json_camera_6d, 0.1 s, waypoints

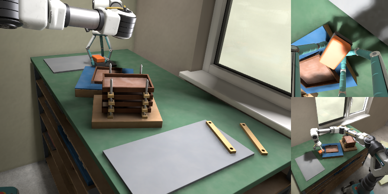R -235 -176 1296, -5 96 28, 80 -13 59, 36, tips 0 -40 199, 5 16 194, -4 16 194. Base. Camera 1290, 8 -89 -44
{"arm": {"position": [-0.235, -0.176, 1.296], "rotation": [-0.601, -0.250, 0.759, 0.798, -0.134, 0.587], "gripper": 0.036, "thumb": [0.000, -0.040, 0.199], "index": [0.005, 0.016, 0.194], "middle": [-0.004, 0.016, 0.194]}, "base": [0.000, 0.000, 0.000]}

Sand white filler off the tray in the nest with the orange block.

{"arm": {"position": [-0.217, -0.169, 1.286], "rotation": [-0.587, -0.267, 0.764, 0.807, -0.128, 0.576], "gripper": 0.022, "thumb": [0.000, -0.004, 0.190], "index": [-0.005, -0.006, 0.186], "middle": [0.005, -0.006, 0.187]}, "base": [0.000, 0.000, 0.000]}
